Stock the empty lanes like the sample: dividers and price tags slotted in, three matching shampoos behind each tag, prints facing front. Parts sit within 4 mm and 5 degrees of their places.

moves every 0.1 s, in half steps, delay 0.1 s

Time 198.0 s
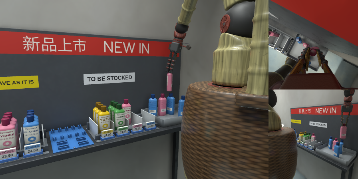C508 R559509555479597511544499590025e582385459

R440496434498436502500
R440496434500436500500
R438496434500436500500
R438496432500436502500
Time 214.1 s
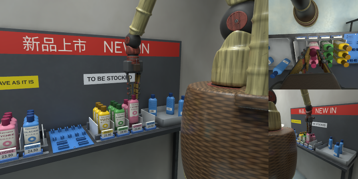C508 R498540480500600500414500450025e543386436

R502532502
R500532502
R502528500
R502522498
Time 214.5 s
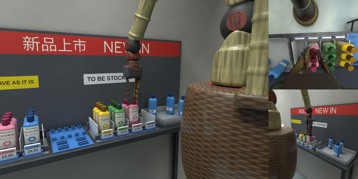C508 R498548480500600500414500450025e540391440

R502514498
R502508498
R502502500
hold
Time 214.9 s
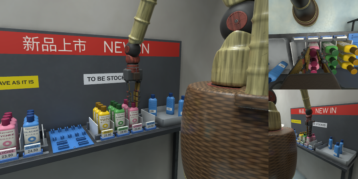C508 R498550480501600500414501450025e539393441

hold
R502496500
hold
hold
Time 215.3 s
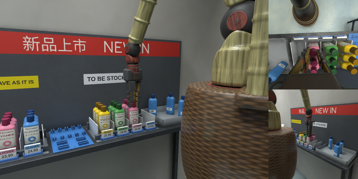C508 R498550480500600500414500450025e539393441

hold
hold
hold
hold
hold
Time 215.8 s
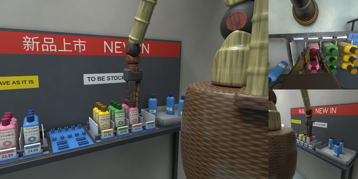C508 R498550480500600500414500450025e539393441

R502496498500500500513
hold
hold
hold
hold
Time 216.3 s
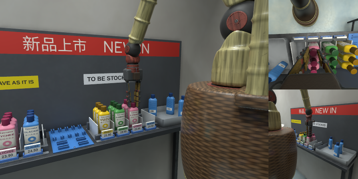C508 R498550480500600500414500450036e539392441

R502498500
R502492500
R502474500
R504454502500504502500
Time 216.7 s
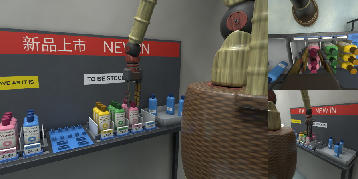C508 R498548480500600500414500450038e540391440

R513450515498524500500
R519460528498544500500
R522474540498556500500
R524484545498562498500
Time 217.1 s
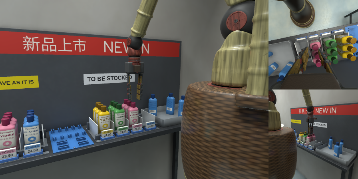C508 R501540486500600499403499474038e545387440

R526490545496564498500
R526492545498564500500
R526494543498562500500
R526496541498562500500
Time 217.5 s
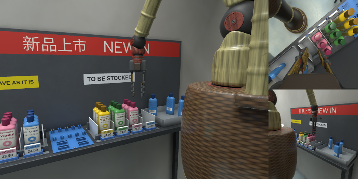C508 R506539495499600497402500521038e547388445

R526496543498564500500
R524496543500564502500
R524498543500564502500
R524498543500562502500
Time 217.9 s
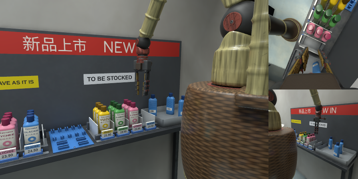C508 R511539505497600496422500563038e551390450

R524496543500562502500
R524496543500564502500
R524496543500564502500
R524498541500562502500
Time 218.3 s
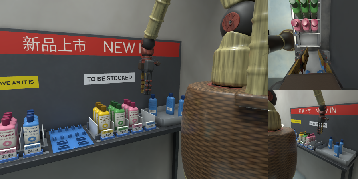C508 R516539514493600497458500591038e554391455

R524496541500562502500
R524496541500564502500
R524496543500564502500
R524498543502564502500
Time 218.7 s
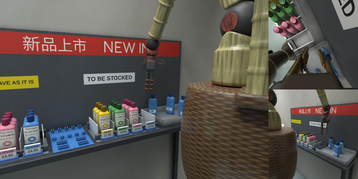C508 R521539524491600500504501600038e557393459

R524496543502562502500
R524496541502562502500
R524498541502564502500
R522498540502562500500
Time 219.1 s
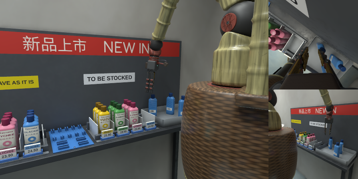C508 R526539533490599505548501588038e560394462

R521498536502556500500
R517500530502546500500
R512508517502530500500
R507512507502516500500
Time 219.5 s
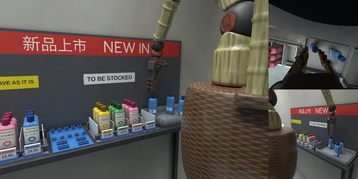C508 R529540540492599508574500567038e561396465

R504510500
hold
hold
R500496496
hold
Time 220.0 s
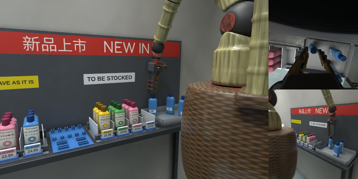C508 R530542541492599509576500565038e561397466

hold
R498496496
R499496494
hold
hold
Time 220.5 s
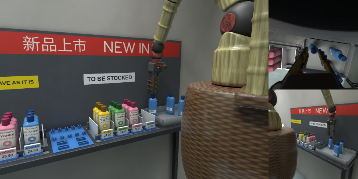C508 R530542540492599509576500565038e560397466

hold
R502506496
R500518496
R500528496
R500530498
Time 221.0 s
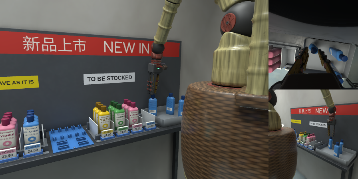C508 R530544540492599509576500565038e560398467

R500526496
R500518496
hold
hold
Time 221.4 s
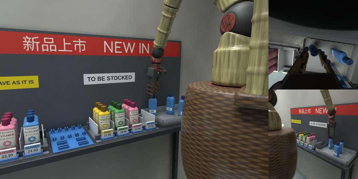C508 R530550540492599509576500565038e559402469

hold
hold
R500498498500502500481
hold
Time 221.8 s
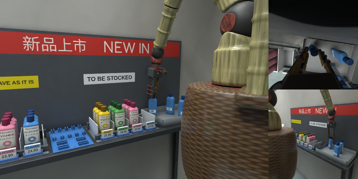C508 R530550540492599509576500565038e559402469

hold
R502496496
hold
hold
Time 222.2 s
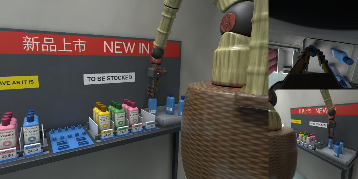C508 R530550540492599509576500565026e559402469

hold
hold
R500492496500498500493
R500472496
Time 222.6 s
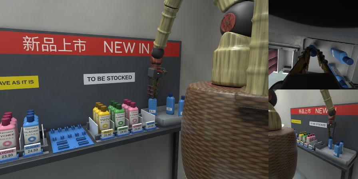C508 R530550540492599509576500565025e559402469

R500446498
R500418498502502500500
R499404494502508500500
R491408485500528500500
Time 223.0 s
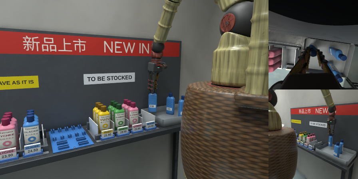C508 R530536540492599510577500564025e561393463

R482428478500548500500
R478454474500560500500
R477468472500562500500
R479480470500564502500
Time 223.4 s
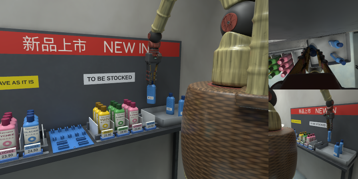C508 R526526536496599512594500534025e560388457

R481484470500564502500
R481488470500564502500
R479488472500562500500
R479492470500562500500
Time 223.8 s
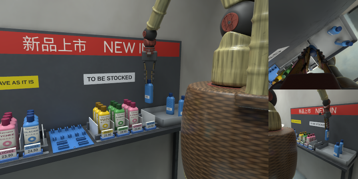C508 R521524529502599512599500483025e557385451

R479494470500562500500
R479494470500564500500
R479494470500564502500
R481496468500564502500
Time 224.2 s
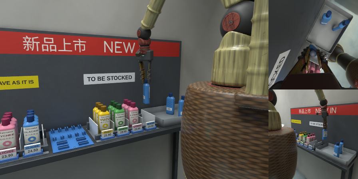C508 R517524524507599510584500446025e554385450

R481496468500562500500
R479496470500562500500
R479498470500564500500
R479500468500564500500
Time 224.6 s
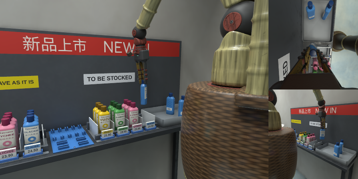C508 R512524518511599505547500411025e550386448

R481500470500562500500
R481502470500562500500
R479508470500562500500
R481518470500558500500
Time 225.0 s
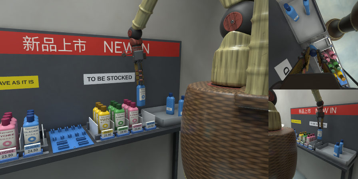C508 R508526512512599500503500400025e547388448

R484526476502548500500
R491538485502528502500
R499546494500510502500
R502542498
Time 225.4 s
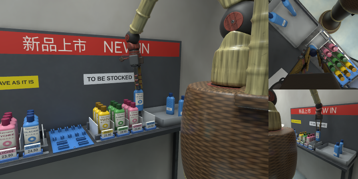C508 R505534509512599497480500402025e543392451

R502530500
R502514498
R502502496
hold
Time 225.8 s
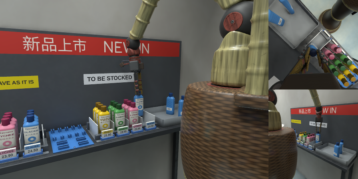C508 R505539509511599497480500402025e542395452

hold
hold
R500496498
hold
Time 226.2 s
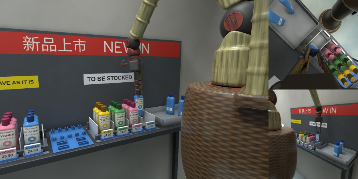C508 R505539509511599497480500402025e542395452

hold
R500508498
R498522498
R498532498500502498500
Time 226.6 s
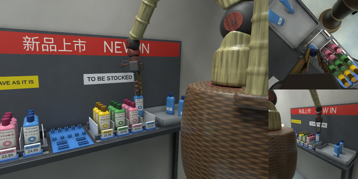C508 R505541509511599497480500402025e542395453

R498532500
R500528500502500500500
R500522498
R502514496
